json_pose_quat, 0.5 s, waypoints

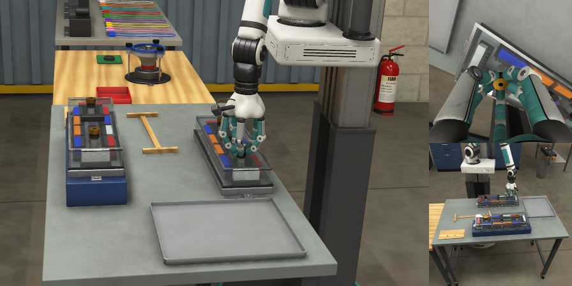R 273 384 943, 0 1 -100, -29 -96 -1, 21, tips 0 -18 146, 19 -6 146, 11 15 145, -11 15 146, -18 -6 145. Base. Camera 540 2069 1583, -11 -93 -35, -99 10 5
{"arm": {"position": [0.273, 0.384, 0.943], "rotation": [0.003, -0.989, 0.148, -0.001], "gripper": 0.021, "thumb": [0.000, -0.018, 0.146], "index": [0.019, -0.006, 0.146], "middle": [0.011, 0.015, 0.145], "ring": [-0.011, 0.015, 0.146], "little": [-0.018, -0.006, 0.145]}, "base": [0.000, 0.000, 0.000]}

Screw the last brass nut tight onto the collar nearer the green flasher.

{"arm": {"position": [0.273, 0.384, 0.944], "rotation": [0.001, -0.986, 0.165, 0.000], "gripper": 0.023, "thumb": [0.000, -0.020, 0.146], "index": [0.019, -0.006, 0.145], "middle": [0.011, 0.016, 0.145], "ring": [-0.012, 0.015, 0.146], "little": [-0.019, -0.006, 0.145]}, "base": [0.000, -0.001, 0.000]}
